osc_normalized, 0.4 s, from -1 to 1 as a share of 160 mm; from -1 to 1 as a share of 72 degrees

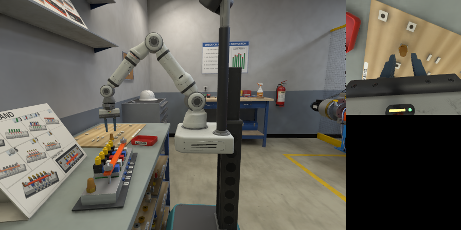R 550 103 83, 0 0 -100, 90 43 0, 34. Base. Camera 89 1102 347, 9 -98 -18, -100 -9 -2

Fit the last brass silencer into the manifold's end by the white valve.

[-0.005, 0.004, -0.102, 0.000, 0.000, 0.068, 0.39, 0.000, 0.000, 0.000]
